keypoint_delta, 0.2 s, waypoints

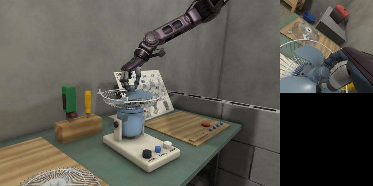R -28 121 726, 1 100 1, -81 2 -58, 22, tips 12 22 104, 20 57 106, 5 57 105, -8 33 51, -17 33 46. Base. Camera 363, 1 20 98, 100 -4 0

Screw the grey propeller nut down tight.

R503502493493500489509500528t502518494i498488496m499489496r500500499l500500499 B500500500
